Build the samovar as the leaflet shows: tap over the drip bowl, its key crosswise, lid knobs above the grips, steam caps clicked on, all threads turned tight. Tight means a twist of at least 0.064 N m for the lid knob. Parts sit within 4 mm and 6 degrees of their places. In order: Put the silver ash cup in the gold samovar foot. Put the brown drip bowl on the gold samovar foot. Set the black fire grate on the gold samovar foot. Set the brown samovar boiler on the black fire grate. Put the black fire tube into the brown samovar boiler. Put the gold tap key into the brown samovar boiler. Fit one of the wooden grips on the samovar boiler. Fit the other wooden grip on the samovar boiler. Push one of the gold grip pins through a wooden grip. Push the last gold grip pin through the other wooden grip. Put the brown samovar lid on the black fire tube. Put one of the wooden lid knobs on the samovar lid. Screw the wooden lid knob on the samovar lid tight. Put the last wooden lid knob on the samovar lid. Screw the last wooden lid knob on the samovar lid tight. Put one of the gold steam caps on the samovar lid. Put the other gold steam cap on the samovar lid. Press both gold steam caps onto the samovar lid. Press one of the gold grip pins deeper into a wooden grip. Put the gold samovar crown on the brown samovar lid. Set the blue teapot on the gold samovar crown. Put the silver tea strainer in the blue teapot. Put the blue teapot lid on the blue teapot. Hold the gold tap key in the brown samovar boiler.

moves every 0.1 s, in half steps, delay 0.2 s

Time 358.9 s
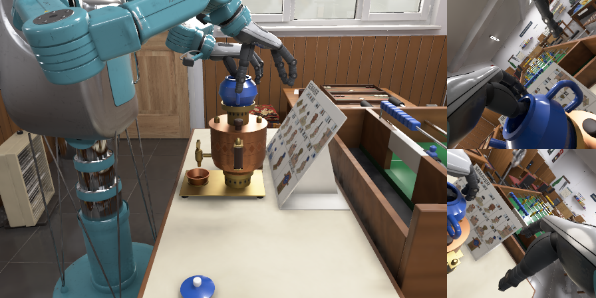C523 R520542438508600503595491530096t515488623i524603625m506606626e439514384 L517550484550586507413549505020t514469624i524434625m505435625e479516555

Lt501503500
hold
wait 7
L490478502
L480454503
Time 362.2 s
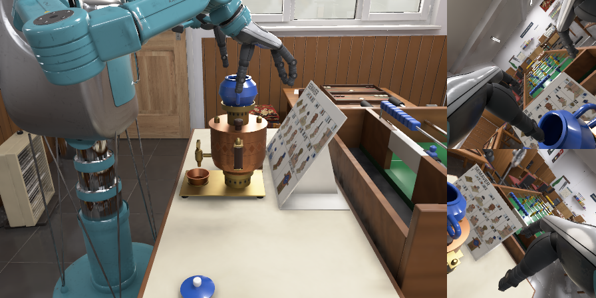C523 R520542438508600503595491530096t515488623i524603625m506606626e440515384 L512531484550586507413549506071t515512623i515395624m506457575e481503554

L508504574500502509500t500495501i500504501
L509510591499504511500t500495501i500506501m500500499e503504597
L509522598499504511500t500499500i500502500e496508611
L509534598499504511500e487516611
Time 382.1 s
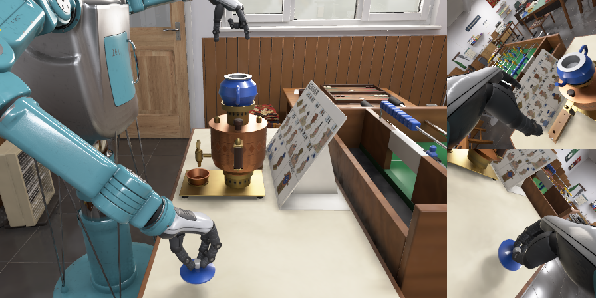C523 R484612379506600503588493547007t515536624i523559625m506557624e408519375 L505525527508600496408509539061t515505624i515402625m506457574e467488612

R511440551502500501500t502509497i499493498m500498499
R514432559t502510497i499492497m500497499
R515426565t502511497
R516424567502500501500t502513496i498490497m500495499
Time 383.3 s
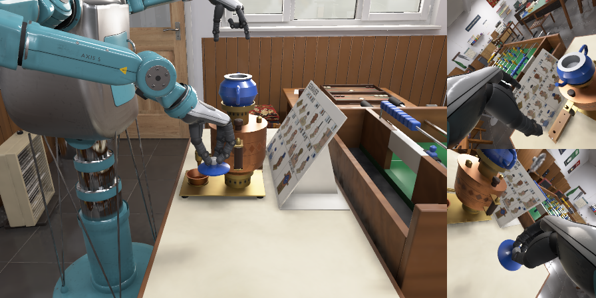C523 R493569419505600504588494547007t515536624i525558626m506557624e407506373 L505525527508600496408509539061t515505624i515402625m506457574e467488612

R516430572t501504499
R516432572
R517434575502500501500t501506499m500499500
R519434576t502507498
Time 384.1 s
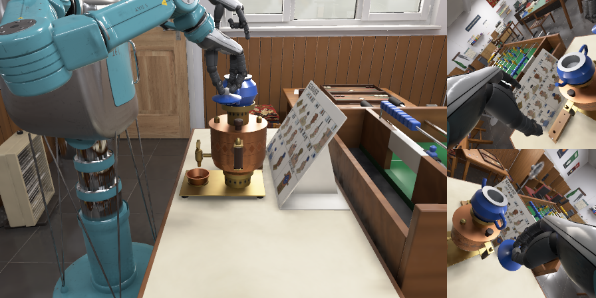C523 R500542448504600505588494547007t515535624i524558625m506557624e435518382 L505525527508600496408509539061t515505624i515402625m506457574e468488612

R519444583
R520450585
R520456590
R518478586
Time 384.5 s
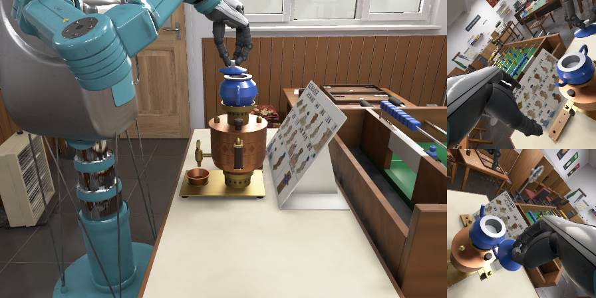C523 R504529465504600505588494547008t514535624i524558625m506557624e454516396 L505525527508600496408509539061t515505624i515402625m506457574e468488612

R516510576
R512536554503500499500
R505550525
R500542504t502507498i499494498
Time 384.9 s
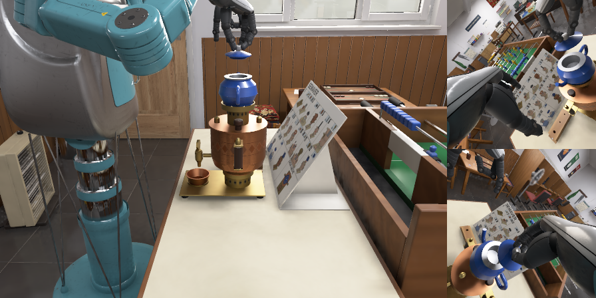C523 R508528482504600505588494547008t514535624i524558625m506557624e464517408 L505525528508600496408509539061t515505624i515402625m506457574e468488612

R499522497
hold
Rm500498499
hold
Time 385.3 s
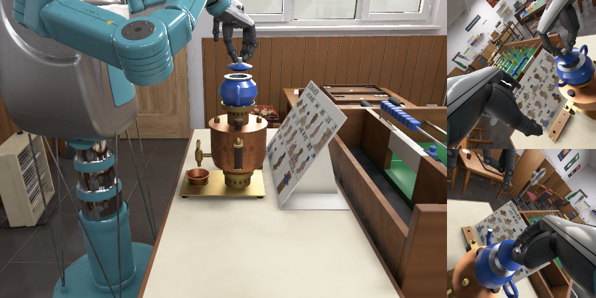C523 R509535484504600506588494547007t515535624i524558625m506557624e463520408 L505525527508600496408509539061t515505624i515402625m506457574e468488612

R499504502499500502500
R496516503497498505500
R496522503497498505500
R497522501498500504500
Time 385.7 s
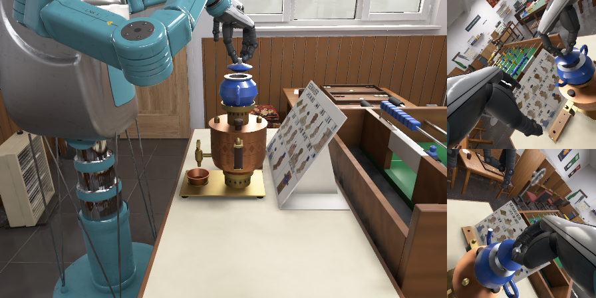C523 R508536484502600505588495547007t515535624i524558625m506557624e463521408 L505525527508600496408509539061t515505624i515402625m506457574e468488612

R500516500
R500514500
R500510500
hold
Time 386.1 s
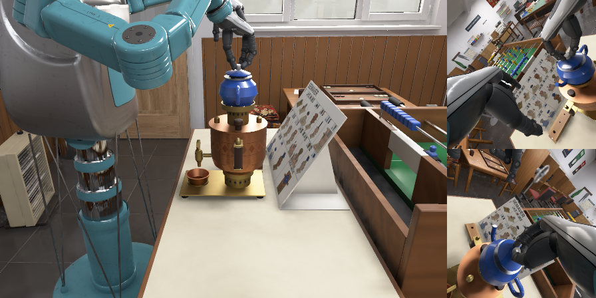C523 R508539484501600505588497547007t515535624i524558625m506557624e462522408 L505525527508600496408509539061t515505624i515402625m506457574e468488612

hold
Rt501505499i499495499m500499500
Rt500502500i500498500
Rt500499500i500501500m500501500
Rt500499500i500502500m500502500
Rt500498500i500502500m500503500
Rt500498500i500503500m500503500
Rt500495499i500506499m500506500
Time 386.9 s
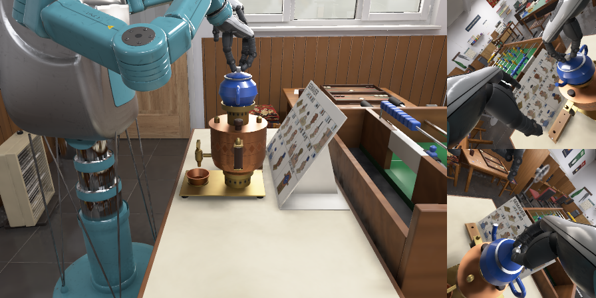C523 R508540484501600505588497547012t514533624i524560626m506559624e462523408 L505525528508600496408509539061t515505624i515402625m506457574e468488612

Rt501494500i500507500m500507501
hold
Rm500503501
Rm500502500
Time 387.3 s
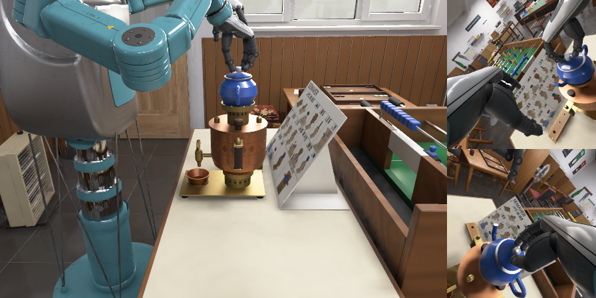C523 R508540484501600505588497547024t515527624i524567626m506565625e462523408 L505525527508600496408509539061t515505624i515402625m506457574e468488612

hold
R500496500
R500484500
R500470500
R500458500
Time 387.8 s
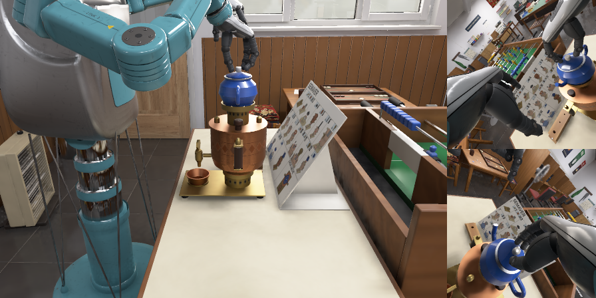C523 R508539484501600505588497547026t515526624i524568626m506567625e462522408 L505525527508600496408509539061t515505624i515402625m506457574e468488612

R500454500
R502454501
R500460500
R500476500
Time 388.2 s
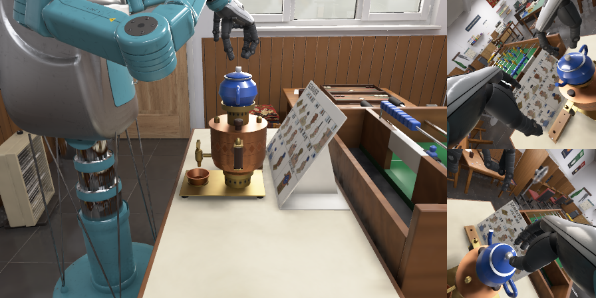C523 R508529484501600505588497547026t515526624i524568626m506567625e465517410 L505525528508600496408509539061t515505624i515402625m506457574e468488612

hold
hold
B499500500
B491500500
B476499501
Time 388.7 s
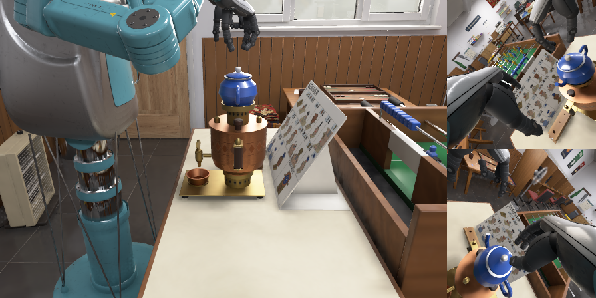C523 R508527484501600505588497547026t515526624i524568626m506567625e466515410 L505525527508600496408509539061t515505624i515402625m506457574e467488612

B461499501
B451499501
B448499502
B451499502
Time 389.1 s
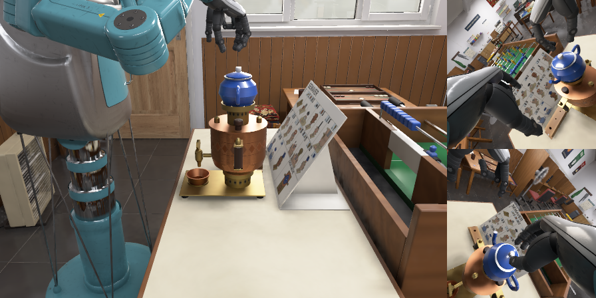C523 R496527485500600505588497547026t515526624i524568626m506567625e451515411 L493525528508600496408509539061t515505624i515402625m506457574e452488612

B461500501
B476500501
hold
hold
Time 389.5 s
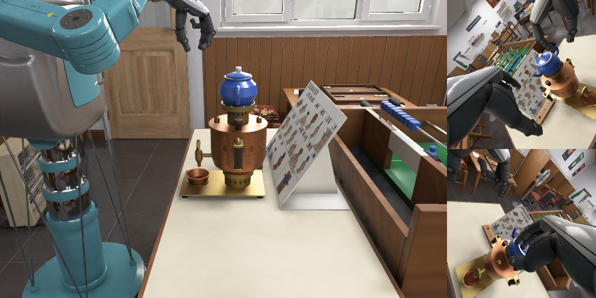C523 R475526486501600505588497548026t515526624i524568626m506567625e434515411 L471524529508600496408509539061t515505624i515402625m506457574e434488613

hold
hold
R495496502
hold
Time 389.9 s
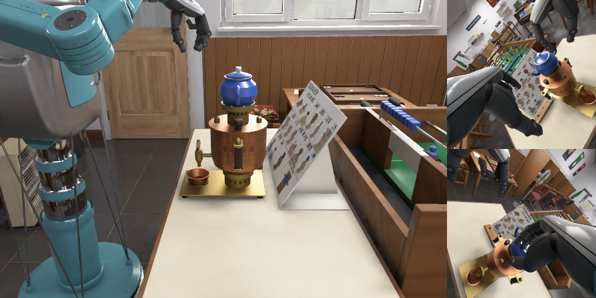C523 R477527486500600505588497548026t515526624i524568626m506567625e434515411 L473525529508600496408509538061t515505624i515402625m506457574e435488613

hold
hold
hold
R498522499502508496500t500504500i499495499m500497500
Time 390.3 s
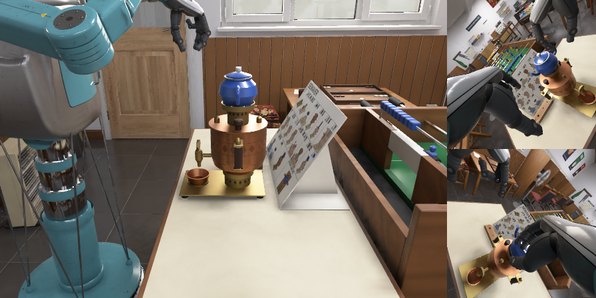C523 R476527486501600505588497548026t515526624i524568626m506567625e434515412 L472525529508600496408509539061t515505624i515402625m506457574e435488613

R498546499502516492500t500505500m500496500
R496566498504522488500i500496500m500496500
R494578499505528487500t500503499i500499500m500499500
R493588501504530484500t501509498i500496499m500497499
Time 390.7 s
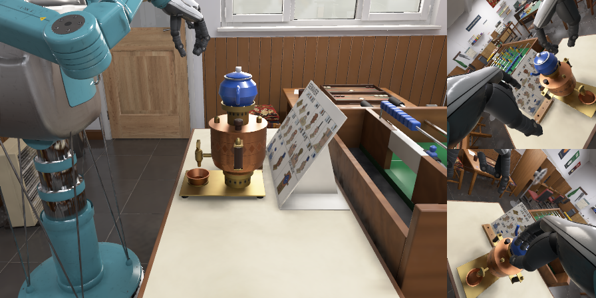C523 R476533486505600506591493541019t515530624i524563625m506564625e432521410 L472525529508600496408509539061t515505624i515402625m506457574e435488613

R495594502502532483500t500501500i500499500m501500500
R495596502502532483500t500504499i500497499m500498499
R493594501500532482500t499496501i500501501m500500501
R493594501498532483500e476558524
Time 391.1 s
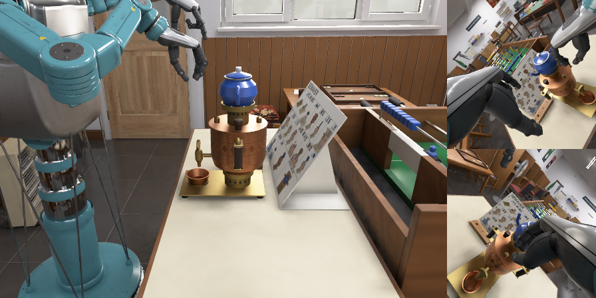C523 R475552486517598506596482519012t516535623i524561625m506562625e426534411 L472525529508600496408509539061t515505624i515402625m506457574e435488613

R493594501498534483500e478556529
R494592503498532483500i500501500e477556535
R496588503498530483500e476554537
R497574501498522487500t500499500e480540530
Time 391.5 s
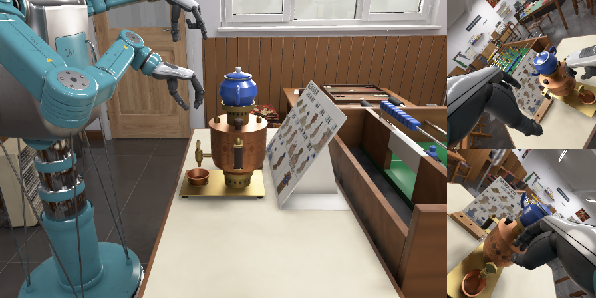C523 R474572486530595499595470496015t515532624i524562626m506562625e421546417 L472525529508600496408509539061t515505624i515402625m506457574e435488613

R497558501498512492500
R500532500499506497500
R500512500500502500500
hold
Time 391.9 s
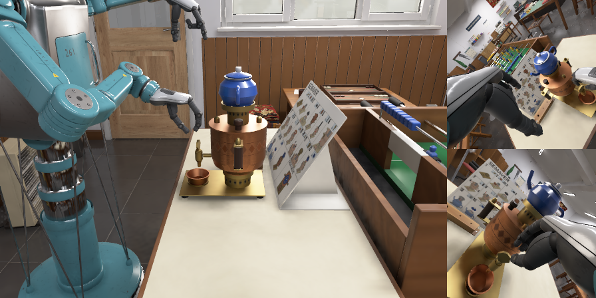C523 R474587486537593493591463484016t515531624i524562626m506562625e418553421 L472525529508600496408509539061t515505624i515402625m506457574e435488613

R500500500
R503504499500498500500
R514520499500492500500
R523538499500486500500
R522540498500488500500
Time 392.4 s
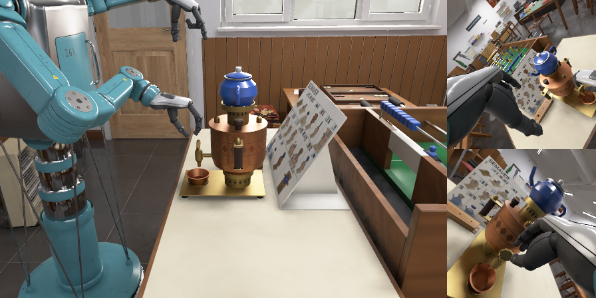C523 R474587486537593494592463485016t515531624i524562626m506562625e417553421 L472525529508600496408509539061t515505624i515402625m506457574e435488613

R513532498
R507522499
R504516502
R502508501
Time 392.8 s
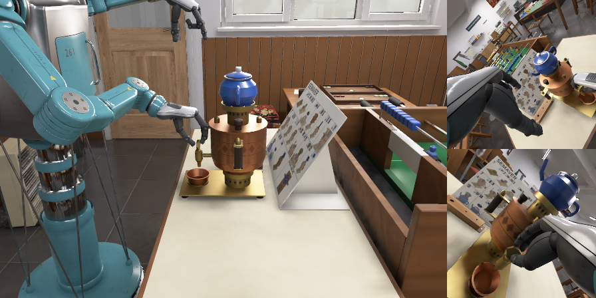C523 R478595486537593496592463491016t515531624i524562626m506562625e416553420 L472525529508600496408509539061t515505624i515402625m506457574e435488613

hold
hold
Rt500505500i500495500m500495500
hold
Ri500494500m500494500
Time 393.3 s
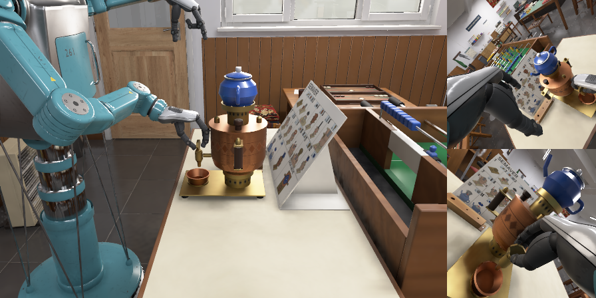C523 R478597486537593496592463491016t515531624i524562626m506562625e416554420 L472525529508600496408509539061t515505624i515402625m506457574e435488613

Rt500504500i500494500m500494500
Rt500504500i500494500m500494500
Rt500501500i500496500m500499500
Rt501506498i499497498m500498498
